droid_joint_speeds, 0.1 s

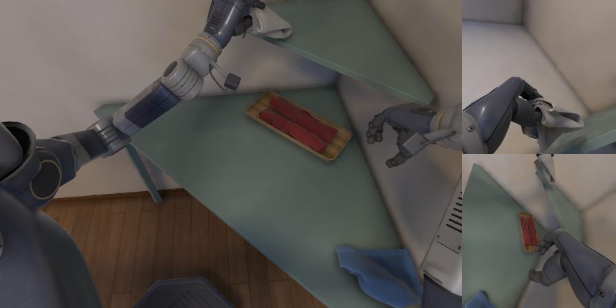R joints 39 80 -42 71 82 -96 -29, 575 -221 323, 3 4 -100, 58 81 5, 42, tips 15 18 124, 24 75 126, 7 76 125, -10 40 66, -22 39 59. L joints 33 54 -55 104 -30 -43 61, 647 152 456, 97 0 -24, -24 0 -97, 6, tips 12 -30 125, 23 -51 126, 3 -51 126, -10 -43 56, -22 -41 51. Torso joints 553. Base. Camera 144 -233 776, 42 42 -81, 66 -75 -5

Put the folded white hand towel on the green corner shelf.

[0.00, 0.00, 0.00, 0.00, 0.00, 0.00, 0.00, 0.56, 0.000, 0.000, 0.000, 0.000, 0.000, 0.000, 0.000, 0.000, 0.000, 0.000, 0.000, 0.000, 0.000, 0.000, 0.000, -0.23, 0.04, 0.19, -0.53, -0.37, 0.38, 0.30, 0.99, 0.000, 0.000, 0.000, 0.000, 0.000, 0.000, 0.000, 0.000, 0.000, 0.000, 0.000, 0.000, 0.000, 0.000, 0.000, 0.000, 0.000, 0.000, 0.00]
